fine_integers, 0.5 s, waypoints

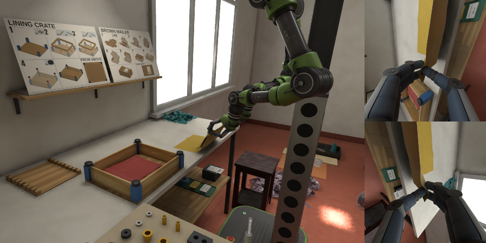R 296 -31 129, 76 1 -65, 65 0 76, 0, tips 0 -6 146, 12 7 148, -12 5 147. L 296 175 128, 76 0 -65, -65 0 -76, 0, tips 0 2 142, 12 -10 145, -12 -11 145. Base. Camera -158 1223 553, 49 -81 -31, -85 -52 2
29631,-3111,12899,17023,17138,7969,0,0,-585,14556,1152,699,14761,-1152,534,14745,29582,17464,12808,-17082,17054,-7934,0,0,240,14192,1151,-1029,14490,-1152,-1060,14500,0,0,0

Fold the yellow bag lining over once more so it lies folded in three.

28993,-3198,18832,17002,17126,8014,0,0,968,13808,1152,-661,14107,-1151,-831,14093,28868,17463,18736,-17103,16937,-7904,0,0,-318,13914,1151,-334,14221,-1151,-314,14191,-1,2,4
